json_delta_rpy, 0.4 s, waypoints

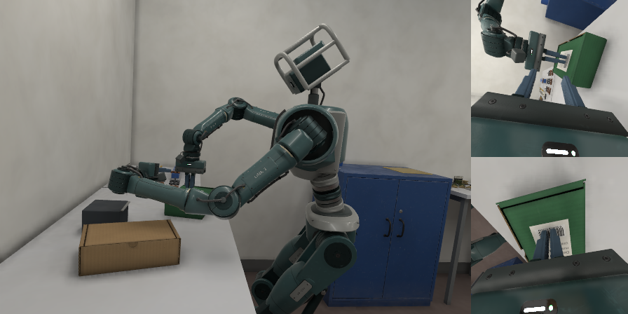R 467 32 88, 0 0 -100, 100 7 0, 6. L 505 173 154, -23 -96 -13, 0 13 -99, 51. Base. Camera 89 1140 379, 18 -98 -12, -98 -19 8

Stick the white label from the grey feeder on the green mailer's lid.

{"right": {"position": {"x": -4.1, "y": -64.8, "z": 70.2}, "rotation": {"roll": -0.1, "pitch": 0.0, "yaw": 8.6}, "grip": 0.46}, "left": {"position": {"x": -0.5, "y": 0.0, "z": 0.7}, "rotation": {"roll": 0.0, "pitch": -0.1, "yaw": 0.0}}, "base": {"forward": -0.1, "left": -0.1, "turn_left": 0.0}}
